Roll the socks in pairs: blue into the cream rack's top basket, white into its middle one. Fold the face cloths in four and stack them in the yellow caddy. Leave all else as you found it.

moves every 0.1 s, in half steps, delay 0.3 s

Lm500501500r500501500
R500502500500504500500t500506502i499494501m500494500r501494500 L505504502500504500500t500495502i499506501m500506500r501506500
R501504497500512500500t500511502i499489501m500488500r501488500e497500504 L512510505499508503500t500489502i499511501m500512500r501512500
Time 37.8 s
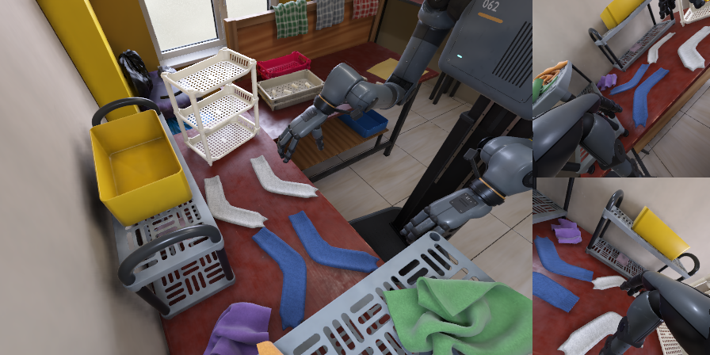C549 R526635392500600500406500466096t517487622i529606624m506607625r482607621e612622454 L598646333499600500594501534096t517513622i529394623m506393625r482393621e710603350

R502510495500520500500t500511501i499489501m500488500r501488500e493498508 L523516511498514505500i499511501m500512500r501512500
R502514495500528500500t500512500i499488500m500488500r501489500e490498507 L532522515498518505500t500489500i499512500m500512500r501512500
R504516496500532500500t500510500i499488500m500488500r501488500e488498504 L537526517499522507500t500490500i499512500m500512500r501512500
R504516496500534500500i500495500m500494500r501494500e484498503 L539528516499522507500t500490500i499511500m500512500r501512500
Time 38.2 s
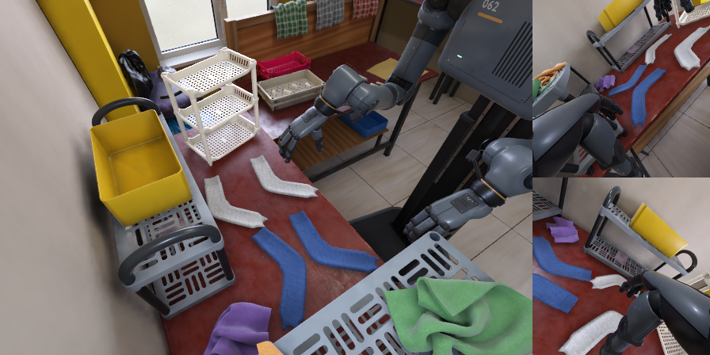C549 R526636392500600499404500472086t517495624i528597625m506599625r483598621e612622454 L600647334498600500595502530087t517505624i528403625m506401625r483402621e712602350

R504516494500534500500t500511500i500495500m500496500r501494500e480498501 L539528516499522507500t500490500i500504500m500505500r500505500
R503516492500534500500t500502500m500498500r500498500e480496496 L537528517500524509500t500496500i500504500m500505500r500504500
R502516495502534499500t500502500i500498500r500497500e479496495 L537528517500524509500t500497500
R502516495502532499500t501516498i499490499m500493499e477496494 L537528517499522507500t500501500i500501500m500501500
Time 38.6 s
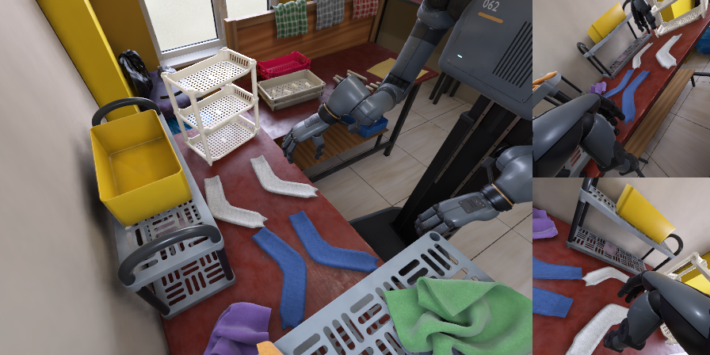C549 R527639391500600499400500496064t517506624i527586625m506587625r484587621e609622455 L608653337493600499599507514061t517493624i527416625m506416625r484416621e721591346

R504516494500532500500t500501500i500499500m500498500e478496491 L537528517501522506500t500490499i500505499m500503499
R504516494500534500500t500509499i500495500m500496500e477494489 L537528517501522506500t500499500i500501500m500501500
R502516495500534500500t499492500i500505500m500502500e475494486 L537528515501522506500t500494500i500504500m500502500
R502516495500534500500e483496479 L537528515502524508500t500503500i500498500m500499500
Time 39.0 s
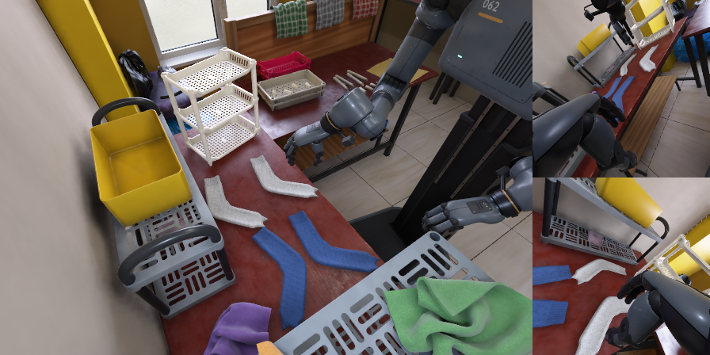C549 R527643389500600500403500524045t518518623i526579624m506582624r484584621e603621453 L617659342486599501599514494053t517489624i527419625m506419624r484418621e728579339

R504516494500534500500m500502500 L537528517502524508500m500499500
R504516494502532499500 L537528517504522507500
R504516494502532499500 L537528517504522507500t500501500
R504516494500534500500 L537528515504524507500
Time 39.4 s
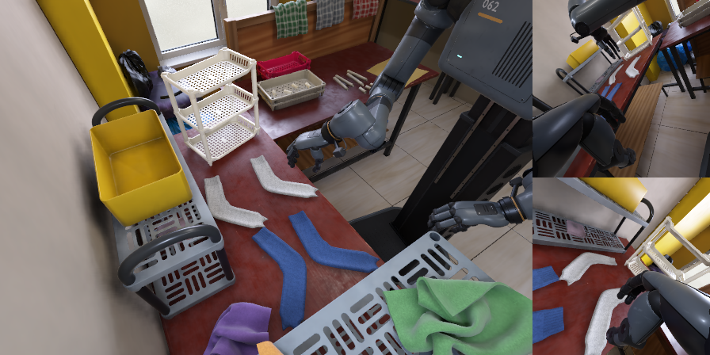C549 R528646388500600500411500546054t517512623i527583625m506583624r484584621e600620451 L624665345482598504596519479049t517486624i527421625m506420624r484418621e729574333

R502514495500530500500 L531524514503520505500
R502512495500522500500 L523518511502516504500
R501506497500512500500 L515510508501510502500
R501502502500506500500
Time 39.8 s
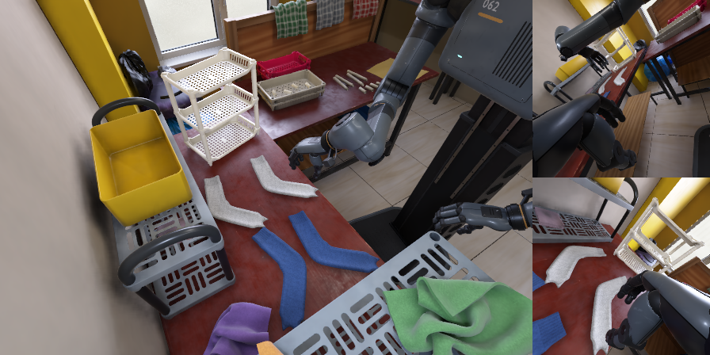C549 R528650387500600500427500568056t516511623i527584624m506584624r484584621e601619440 L632671349477597509589525463052t517488624i527419624m506419624r484418621e727570323

hold
hold
hold
B504500503
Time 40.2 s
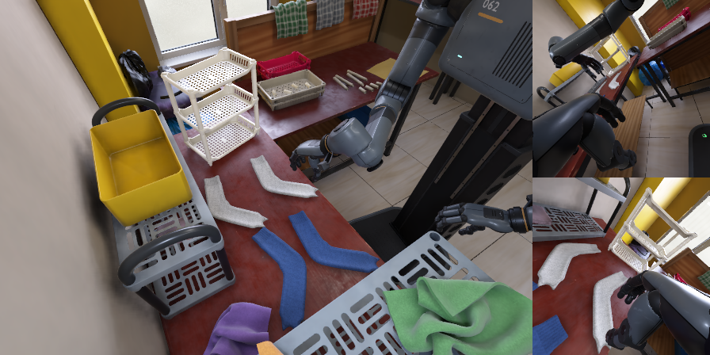C549 R529651387500600500431500572056t516511623i527584624m506584624r484584621e601619438 L634672350477597511587526459052t517488624i527419624m506419624r484418621e726570321

B516500509
B531500518
B544501525
R490506494 B553502531
B558502533
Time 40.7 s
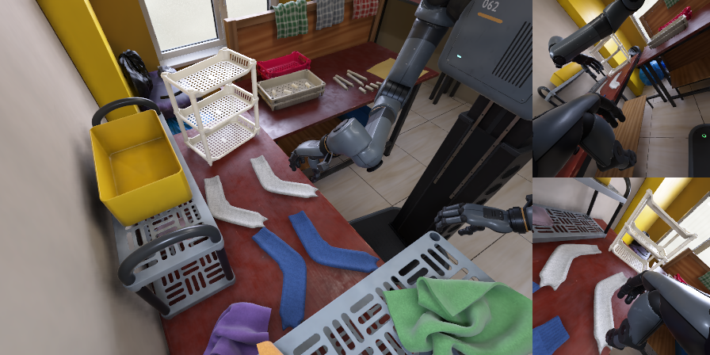C549 R527651385499600500430500572056t516511623i527584624m506584624r484584621e598619437 L633672349476597510588526460052t517488624i527419624m506419624r484418621e724570320

R501500497 B557502531
B551501528
B542501523
B528501515
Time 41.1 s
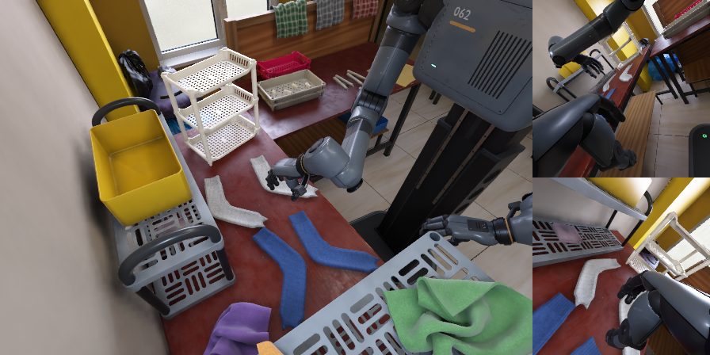C549 R506651362500600500424500564056t516511623i527584624m506584624r484584621e569619419 L615672337476597508591526469052t517488624i527419624m506419624r484418621e708570318

R504496504 B513500507
hold
hold
hold
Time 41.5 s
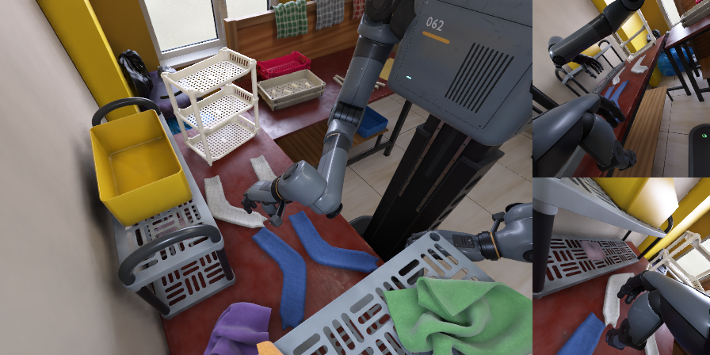C549 R494652346501600500420500559056t516511623i527584624m506584624r484584621e557619410 L604673329476597507593525475052t517488624i527419624m506419624r484418621e700570316

hold
hold
hold
hold
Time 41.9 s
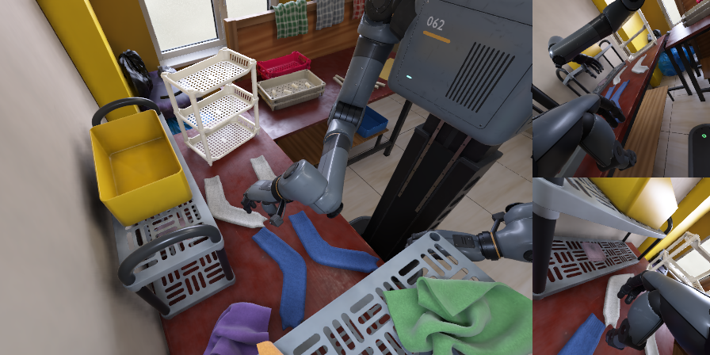C549 R495651348500600500420500560056t516511623i527584624m506584624r484584621e557619411 L605672329475597507593526474052t517488624i527419624m506419624r484418621e700570316

R501498502
hold
R499502498t500503500i500497500m500498500r500498500
R501512497500504500500t500504500i500498500m500499500r500495500
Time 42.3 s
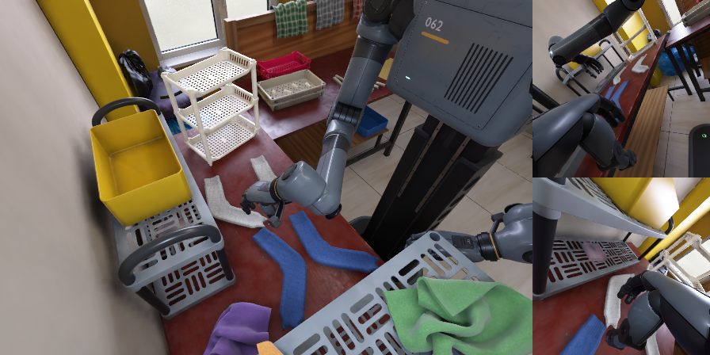C549 R494651347500600500420500560056t516511623i527584624m506584624r484584621e557619411 L605672329475597507593526474052t517488624i527419624m506419624r484418621e700570315

R503522496500508500500t501515499i499492500m500496500
R504538496500512500500t500502500i500497500m500496500
R504550494500516500500t501510499i499493500e488496495
R502556495500516500500t500495500i500501500e485496496
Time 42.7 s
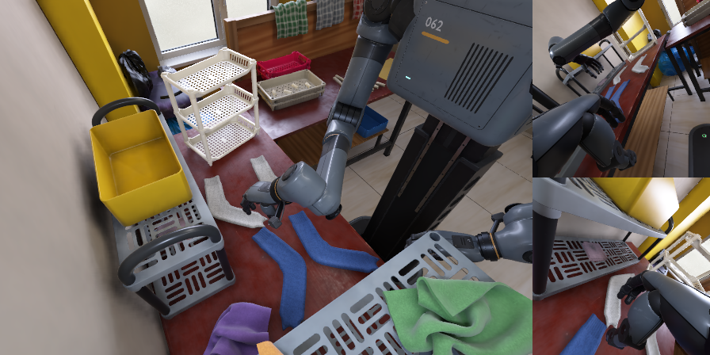C549 R494653347500600500421500561052t517513623i527582624m506583624r484581621e558619410 L604672329475597507593526474052t517488624i527419624m506419624r484418621e700570316

R501558497500512500500e494496492
R503558496500508500500t500494501e491496495
R504556498500506500500e486494498
R500556500e490496498
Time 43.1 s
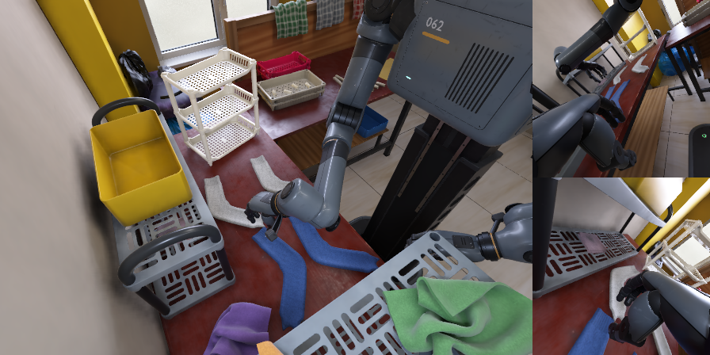C549 R495662346500600500427500569040t517521623i526576625m506579624r485579621e556618408 L605672329475597507593526474052t517488624i527419624m506419624r484418621e700570316

R500554500
R500546500
R500534500
R500518500
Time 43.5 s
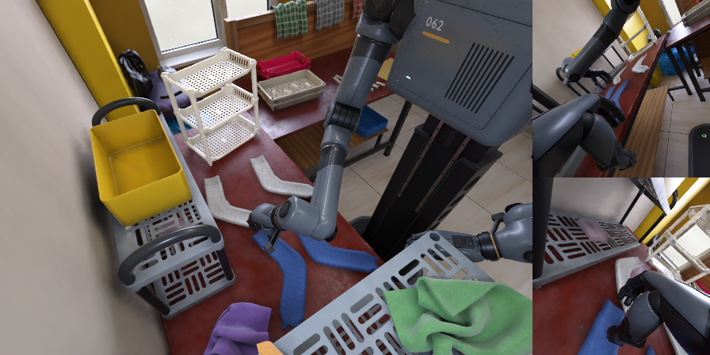C549 R495676345500600501431500572047t517515624i526579624m506579624r485579621e554617406 L605672329475597507593526474052t517488624i527419624m506419624r484418621e700570316

hold
hold
hold
R500504500t500506500i500495500m500495500r500495500
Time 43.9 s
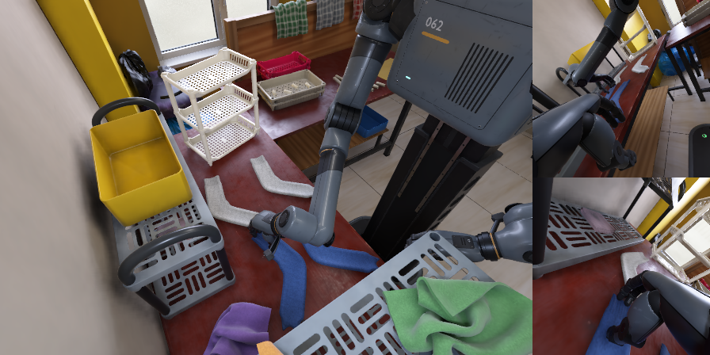C549 R495682345500600500431500572047t517515624i526579624m506579624r485579621e554617405 L605672329475597507593526474052t517488624i527419624m506419624r484418621e700570316

R501506502
Rr500495500
Rt500505500i500495500m500495500r500495500
Rt500505500r500495500
Ri500496500m500495500r500494500
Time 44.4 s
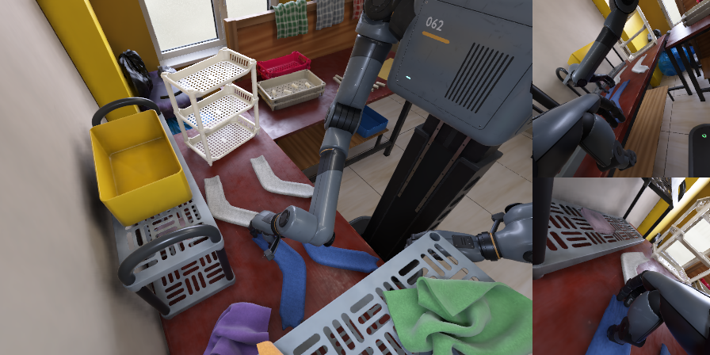C549 R495682345500600500430500572040t517518624i526575625m506575624r485575621e554617405 L605672329475597507593526474052t517488624i527419624m506419624r484418621e700570316

Rt500505499i500496500m500495500r500494500
Rt500506499i500496500r501494500
Ri500496500m500496500r501494500
Rt500504500i500496500m500496500r501494500
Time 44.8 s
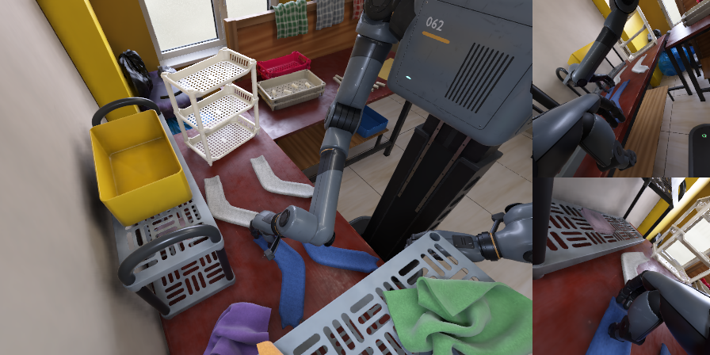C549 R495682345500600500430500572034t517521624i526572625m506571624r485570621e554617405 L605672329475597507593526474052t517488624i527419624m506419624r484418621e700570316

Rt500503500i500496500m500496500r501494500
Rt500503500i500495500m500496500r501494500
Rt500504500i500495500m500496500r501494500
Rt500504500i500495500m500496500r501494500
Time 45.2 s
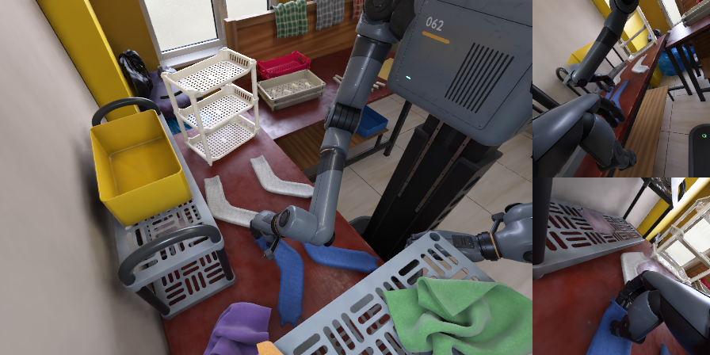C549 R495682345500600500430500572023t517526623i525568625m506565624r486561621e554617406 L605672329475597507593526474052t517488624i527419624m506419624r484418621e700570316

Rt500504500i500495500m500496500r501494499
Rt500504500i500495500m500496500r501494499
Rt500505500i500495500m500496500r501494500
Rt500505500i500495500m500496500
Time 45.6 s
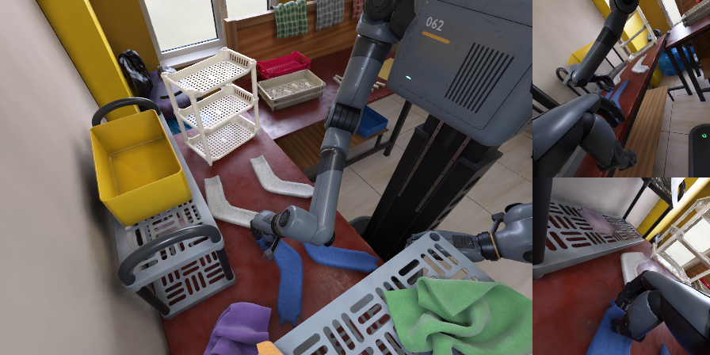C549 R495682345499600500430500572016t517529623i525563625m506561624r487555621e554617406 L605672329475597507593526474052t517488624i527419624m506419624r484418621e700570316

Rt500505500i500495500m500496500r500498500
Rt500505500i499495500m500496500
Rt500505500i499494500m500495500
Rt500506500i499494500m500495500
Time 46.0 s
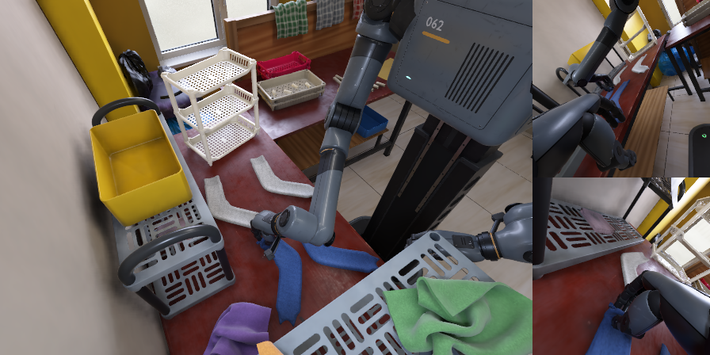C549 R495682345499600500430500572007t516533624i524558625m506556624r487548621e554617406 L605672329475597507593526474052t517488624i527419624m506419624r484418621e700570316

Rt500507500i499493499m500495500
Rt501505499i500495498m500497499
Rt501511496i499492497m500496498
Rt502517494i499489496m500494497
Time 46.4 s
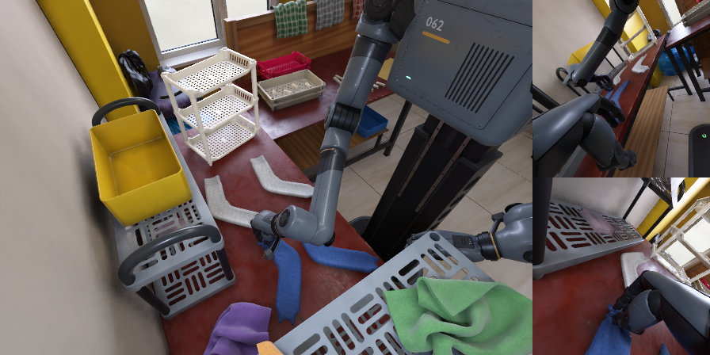C549 R495682345499600500430500572000t516536624i524553626m506552625r487548621e554617406 L605672329475597507593526474052t517488624i527419624m506419624r484418621e700570316

Rt502521493i499486495m500493497
hold
hold
R502504499
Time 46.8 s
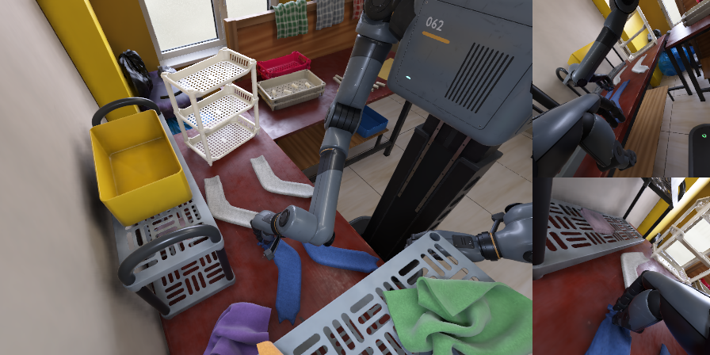C549 R495682345500600500430500572000t516537624i524552625m506551625r487548621e554617406 L605672329475597507593526474052t517488624i527419624m506419624r484418621e700570316

R505486497500496500500
R507462492500488500500
R509432487500478500500
R514412484500472500500
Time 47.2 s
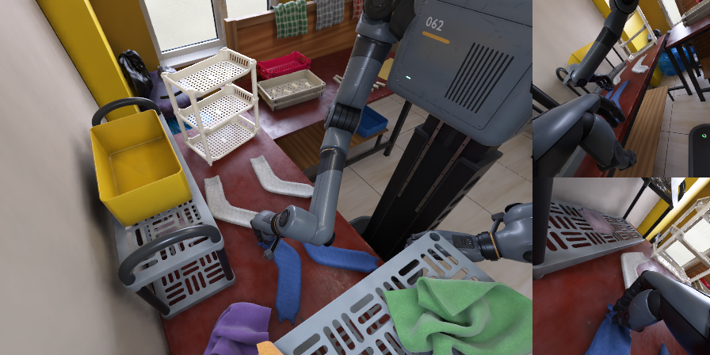C549 R496681345500600500430500571000t516537625i524551625m506550625r487548621e554617406 L604672329475597507593526474052t517488624i527419624m506419624r484418621e700570316

R517412480500468500500e492502524
R519424480502466499500e486500522
R518434478502464499500
R516440479500464500500
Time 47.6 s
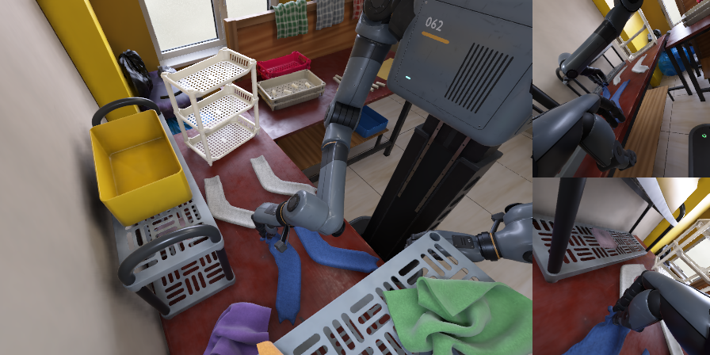C549 R499664341500600499417500556000t516537625i524551625m506550625r487548621e554618411 L605672329475597507593526474052t517488624i527419624m506419624r484418621e700570316

R516446479500464500500
R517450480500464500500
R517452480500464500500
R518456482499466498500
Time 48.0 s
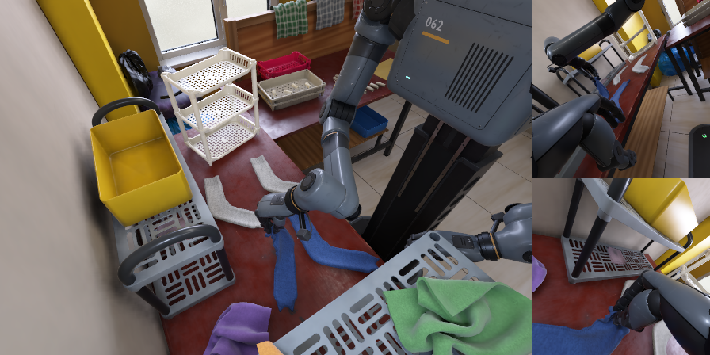C549 R502652337499600500406500535000t516537625i524551625m506550625r487548621e552618414 L604672329475597507593526474052t517488624i527419624m506419624r484418621e700570316

R516458483499466498500
R515460486500464500500e478494513
R516460488500464500500e476492514
R516462488500466500500
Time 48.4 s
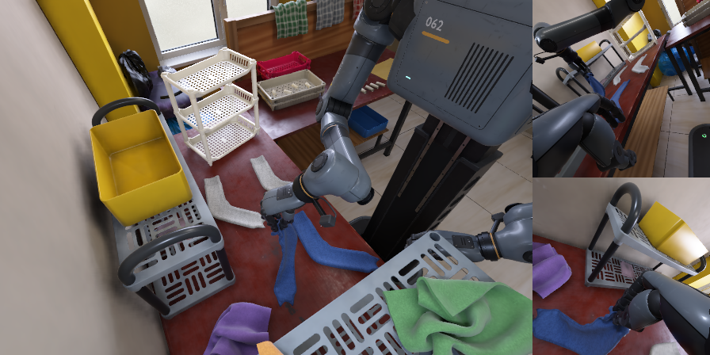C549 R506642333500600500400500509000t516537625i524551625m506550625r487548621e550618417 L604672329475597507593526474052t517488624i527419624m506419624r484418621e700570316

R515462490500466500500
R515460490499464498500
R516460492499464498500
R514460493500464500500
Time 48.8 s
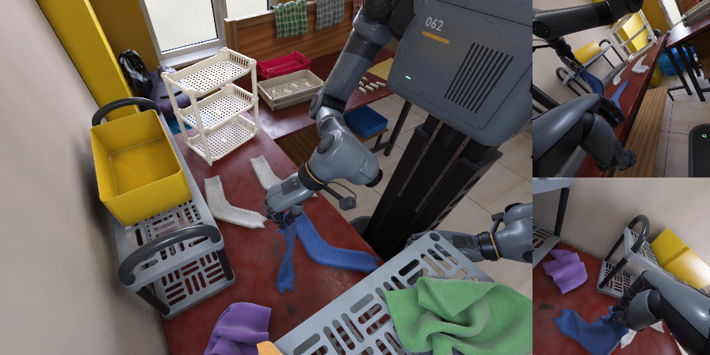C549 R510633330499600500402499479000t516537625i524551625m506550625r487548621e544616420 L604672329475597507593526474052t517488624i527419624m506419624r484418621e700570316

R514462493500464500500
R515462495500466500500
R515460495500466500500
R515462495499464498500
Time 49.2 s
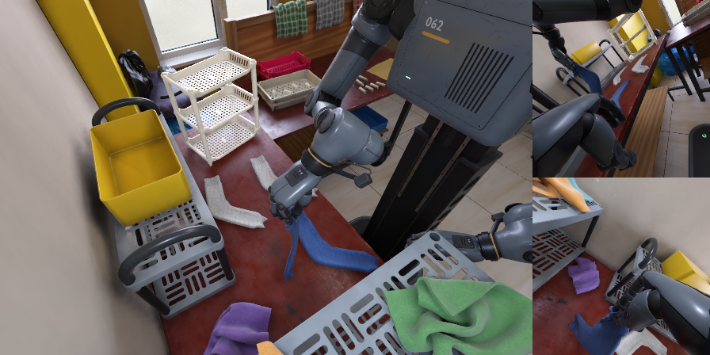C549 R513625329499600500410499456000t516537625i524551625m506550625r487548621e542615422 L604672329475597507593526474052t517488624i527419624m506419624r484418621e700570316

R515464495499464498500
R516466497500464500500e476486505
R516468497500464500500
R517472498500466500500
